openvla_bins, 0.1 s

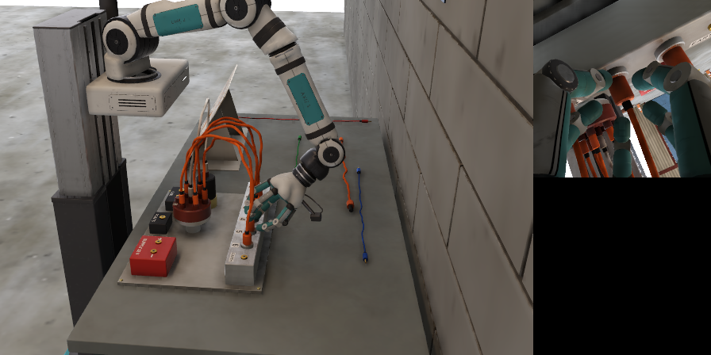R -24 105 1501, -72 67 19, -67 -60 -43, 42, tips 0 -28 146, 27 -9 147, 17 24 147, -17 24 147, -27 -9 146. Base. Camera 832, 0 -91 -42

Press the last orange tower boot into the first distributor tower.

134 122 127 128 128 128 69 128 128 128 128 128 128 128 128 128 128 128 128 128 128 128 128 128 128
